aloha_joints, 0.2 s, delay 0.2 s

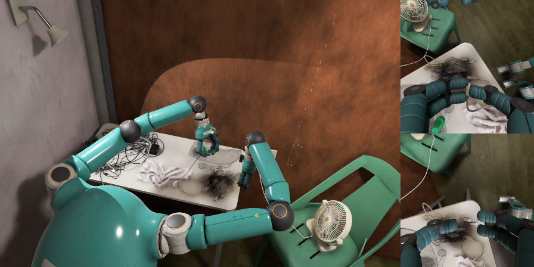R joints 115 93 -65 103 104 -99 -138, 502 -348 171, 0 0 -100, -100 5 0, 27, tips 0 -22 129, 12 21 131, -12 21 131. L joints 127 17 -47 51 93 -98 41, 542 -164 207, -16 -37 -92, -91 40 -1, 1, tips 0 10 129, 12 -8 130, -12 -7 130. Torso joints 296. Camera -448 -496 1249, 70 27 -66, 41 -91 6
[2.222, 0.288, -0.828, 0.895, 1.619, -1.716, 0.715, 0.01, 0.000, 0.010, 0.129, 0.012, -0.008, 0.130, -0.012, -0.007, 0.130, 2.014, 1.626, -1.137, 1.797, 1.823, -1.734, -2.404, 0.21, 0.000, -0.022, 0.129, 0.012, 0.021, 0.131, -0.012, 0.021, 0.131, 0.296]

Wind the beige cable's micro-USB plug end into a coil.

[2.249, 0.145, -0.882, 0.790, 1.592, -1.828, 0.107, 0.00, 0.000, 0.005, 0.126, 0.012, -0.002, 0.128, -0.012, -0.003, 0.128, 2.013, 1.626, -1.137, 1.797, 1.824, -1.733, -2.405, 0.21, 0.000, -0.022, 0.129, 0.012, 0.022, 0.131, -0.012, 0.022, 0.131, 0.296]
